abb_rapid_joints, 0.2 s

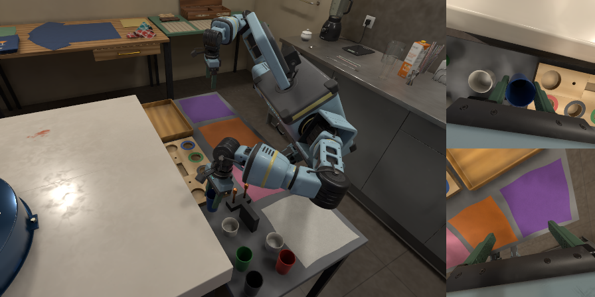R joints 16 134 42 115 133 -85 46, 419 -270 1007, 0 0 -100, 0 -100 0, 110. L joints 146 61 -101 101 91 -88 52, 562 367 884, 20 5 -98, 22 -97 0, 48. Torso joints 263. Base. Camera 726 918 1604, -25 -72 -65, -96 27 7
T_ROB_R: MoveAbsJ [16.4,133.8,41.7,114.9,132.9,-84.9,46.4], vmax, fine, tool0;
T_ROB_R: g_MoveTo 110.0;
T_ROB_L: MoveAbsJ [145.7,60.9,-100.9,100.9,91.2,-87.6,52.3], vmax, fine, tool0;
T_ROB_L: g_MoveTo 48.0;
Set_torso [262.7];
Set_base [0.0,0.0,0.0];

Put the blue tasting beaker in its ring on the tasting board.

T_ROB_L: MoveAbsJ [147.3,57.6,-99.0,100.1,93.1,-90.6,54.7], vmax, fine, tool0;
T_ROB_L: g_MoveTo 42.2;
Set_base [-0.2,0.2,0.0];
